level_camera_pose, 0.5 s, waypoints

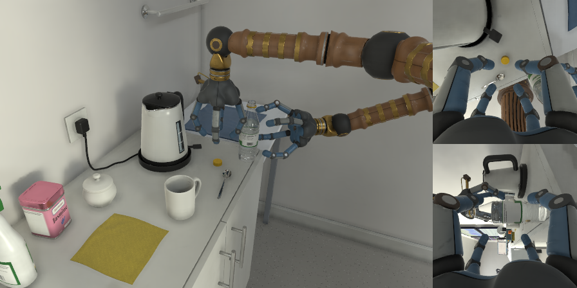R 174 513 957, -98 0 -20, 14 71 -69, 129, tips 0 -73 179, 76 0 179, 0 76 179, -76 0 179. L 19 496 908, 0 100 -1, 12 1 99, 68, tips 0 44 179, 44 0 179, 0 -44 179, -44 0 179. Camera 619, 1 51 86, 100 -3 0
R543628489402500480514571431129t500500500i500500500m500500500r500500500 L505624477500600499512501599068t500500500i500500500m500500500r500500500

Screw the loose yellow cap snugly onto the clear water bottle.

R532630487402500481513571431119t500501500i496500500m500496500r504500500 L505646477500600500513500599063t500497500i496500500m500504500r504500500
